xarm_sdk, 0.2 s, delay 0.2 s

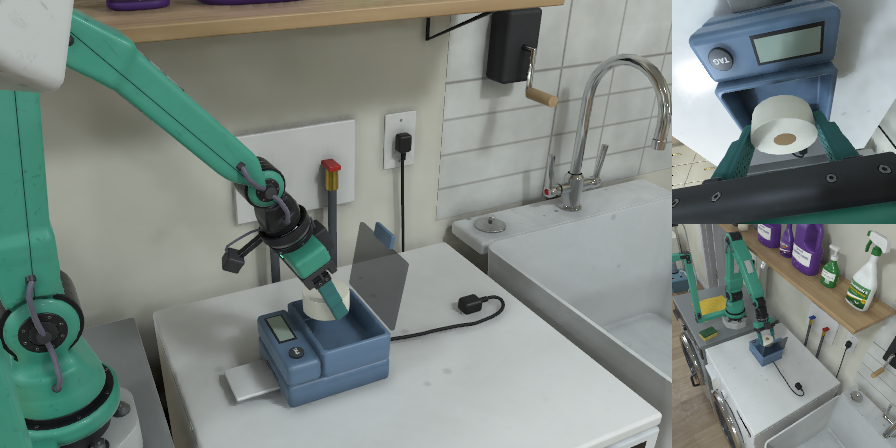R 368 21 975, 42 2 -91, -6 100 0, 66. Camera 56 -704 1498, 37 81 -46, 91 -41 -1
arm.set_servo_cartesian([367.9, 21.1, 974.8, -180.0, 24.7, -176.7])
arm.set_gripper_position(512)

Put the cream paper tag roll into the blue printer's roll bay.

arm.set_servo_cartesian([383.7, 20.2, 934.0, -179.9, 24.9, -176.8])
arm.set_gripper_position(436)
